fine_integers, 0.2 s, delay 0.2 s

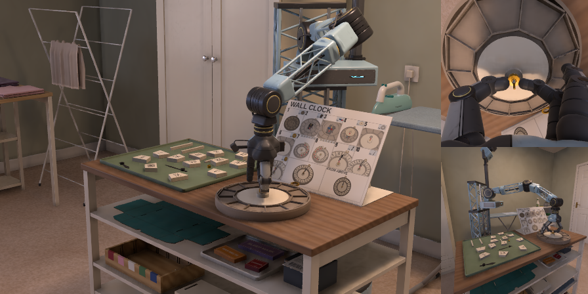R 809 -320 57, -4 1 -100, -100 1 4, 16, tips 0 -22 158, 30 100 174, 0 18 160, -30 100 174. Base. Camera 2712 -591 708, -96 7 -26, 7 100 0
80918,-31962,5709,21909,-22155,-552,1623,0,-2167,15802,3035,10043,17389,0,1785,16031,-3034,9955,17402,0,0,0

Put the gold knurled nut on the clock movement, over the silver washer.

80828,-31968,5693,23673,-20214,-519,1623,0,-2266,15804,3034,10092,17312,0,1887,16035,-3034,9945,17410,0,-2,1
